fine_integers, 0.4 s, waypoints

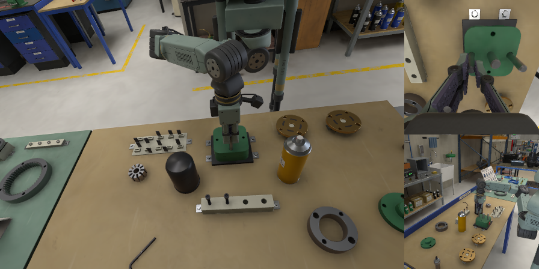R 639 -31 123, 1 0 -100, -98 -21 -1, 10. Base. Camera 1030 45 600, -61 -26 -75, -22 96 -15
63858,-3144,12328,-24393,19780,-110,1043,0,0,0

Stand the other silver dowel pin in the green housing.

63852,-3149,10492,-24414,19780,-16,0,0,-23,0
